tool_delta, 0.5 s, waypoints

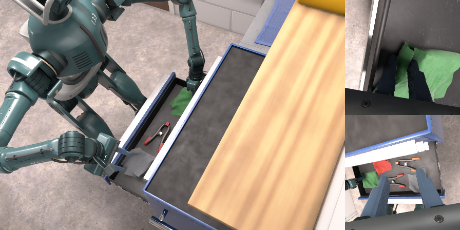R -258 920 385, 40 90 15, -45 34 -83, 40. L -44 1395 908, -6 95 -31, -43 -31 -85, 17. Base. Camera 1417, -10 86 50, 99 12 0

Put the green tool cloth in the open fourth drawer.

R500500500 L501499483501500501500 B500500500
